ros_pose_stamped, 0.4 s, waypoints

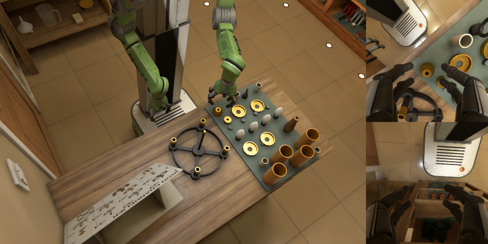R 172 -185 702, 0 0 -100, -8 100 0, 70, tips 18 -43 147, 18 43 147, -18 43 147, -18 -43 147. L 374 23 940, -1 1 -100, 67 74 0, 56, tips 18 36 147, 18 -36 147, -18 -36 147, -18 36 147. Base. Camera 833 -576 2029, -36 31 -88, 53 84 8
right_pose: {position: {x: 0.1716, y: -0.1851, z: 0.7020}, orientation: {x: -0.041, y: 0.999, z: -0.002, w: 0.002}}
right_gripper: {position: 0.0699}
right_thumb: {thumb_x: 0.0184, thumb_y: -0.0434, thumb_z: 0.1469}
right_index: {index_x: 0.0184, index_y: 0.0425, index_z: 0.1468}
right_middle: {middle_x: -0.0184, middle_y: 0.0425, middle_z: 0.1468}
right_ring: {ring_x: -0.0184, ring_y: -0.0425, ring_z: 0.1468}
left_pose: {position: {x: 0.3739, y: 0.0231, z: 0.9401}, orientation: {x: -0.361, y: -0.933, z: -0.002, w: 0.004}}
left_gripper: {position: 0.0558}
left_thumb: {thumb_x: 0.0184, thumb_y: 0.0360, thumb_z: 0.1466}
left_index: {index_x: 0.0184, index_y: -0.0358, index_z: 0.1468}
left_middle: {middle_x: -0.0184, middle_y: -0.0358, middle_z: 0.1468}
left_ring: {ring_x: -0.0184, ring_y: 0.0358, ring_z: 0.1468}
base: {forward: 0.0000, left: 0.0000, turn_left: 0.000}

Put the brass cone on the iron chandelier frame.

right_pose: {position: {x: 0.1718, y: -0.1852, z: 0.7018}, orientation: {x: -0.041, y: 0.999, z: -0.002, w: 0.001}}
right_gripper: {position: 0.0707}
right_thumb: {thumb_x: 0.0184, thumb_y: -0.0432, thumb_z: 0.1469}
right_index: {index_x: 0.0184, index_y: 0.0429, index_z: 0.1468}
right_middle: {middle_x: -0.0184, middle_y: 0.0429, middle_z: 0.1468}
right_ring: {ring_x: -0.0184, ring_y: -0.0429, ring_z: 0.1468}
left_pose: {position: {x: 0.3753, y: 0.0216, z: 0.8944}, orientation: {x: -0.363, y: -0.932, z: 0.003, w: -0.003}}
left_gripper: {position: 0.0562}
left_thumb: {thumb_x: 0.0184, thumb_y: 0.0353, thumb_z: 0.1465}
left_index: {index_x: 0.0184, index_y: -0.0358, index_z: 0.1470}
left_middle: {middle_x: -0.0184, middle_y: -0.0358, middle_z: 0.1470}
left_ring: {ring_x: -0.0184, ring_y: 0.0358, ring_z: 0.1470}
base: {forward: 0.0002, left: 0.0000, turn_left: 0.000}
